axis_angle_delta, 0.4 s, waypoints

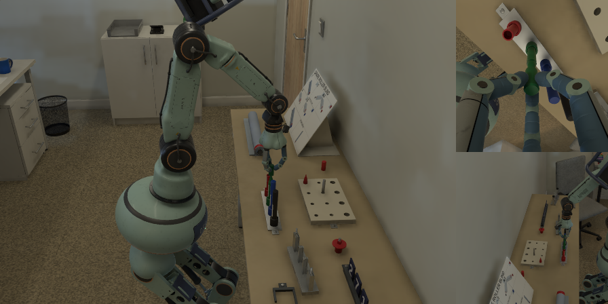R 266 133 952, 0 0 -100, 62 -78 0, 12, tips 0 -14 145, 11 6 146, -13 8 146. Base. Camera 484 -1245 1793, -23 84 -49, 97 26 -1

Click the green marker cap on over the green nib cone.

position: 0.0 -0.1 -2.8; gripper: 2.7; thumb: 0.0 2.8 -1.9; index: -3.4 -1.8 -2.9; middle: 3.5 -2.1 -3.1
base: 0.0 0.0 0.0
